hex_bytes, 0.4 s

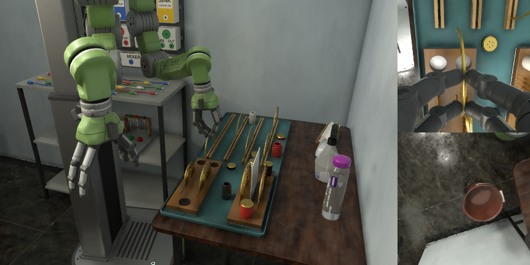R -210 424 643, 0 100 0, 61 0 79, 126, tips 18 -74 147, 18 74 147, -18 74 147, -18 -74 147. L 35 538 1079, 15 99 -4, 93 -15 -32, 0, tips 18 8 147, 18 -8 147, -18 -8 147, -18 8 147. Base. Camera 698, 0 45 89, 100 1 0

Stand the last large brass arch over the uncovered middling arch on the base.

8008008008008008000008008008008008008008008008008008008003D377084A800800800FFF800800800800800800800800800800800800800800800
